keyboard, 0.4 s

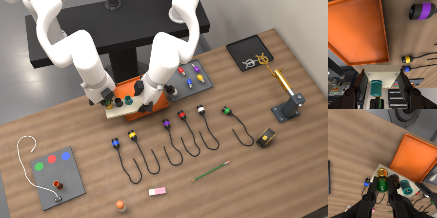R -196 1041 557, 7 100 3, 73 -8 68, 21. L -67 1080 572, -37 92 -8, 23 1 -97, 63. Camera 1195, 2 90 45, 100 -2 0

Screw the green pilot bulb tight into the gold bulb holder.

R> x7 L> x10
